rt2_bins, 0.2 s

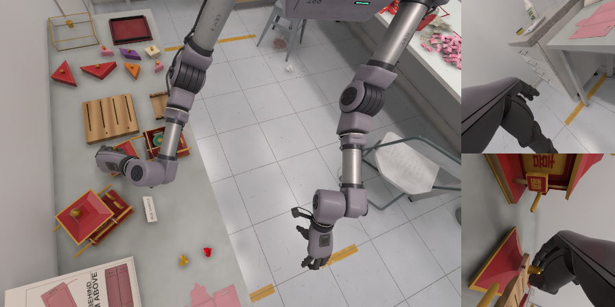R 250 -645 879, -84 -23 -50, 26 -97 0, 14, tips 15 31 124, 22 59 125, 5 62 125, -12 43 56, -28 41 51. L 609 -14 814, 0 0 -100, -100 0 0, 96, tips 15 12 123, 26 -105 124, 5 -106 125, -16 -106 122, -40 -102 103. Base. Camera 594 -343 1570, -41 13 -90, 10 99 10

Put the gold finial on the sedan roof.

0 130 129 125 128 132 128 255 128 128 128 128 128 128 128 128 128 128 128 128 128 128 128 128 128 128 128 128 128 0 128 128 128 128 128 128 128 128 128 128 128 128 128 128 128 128 128 128
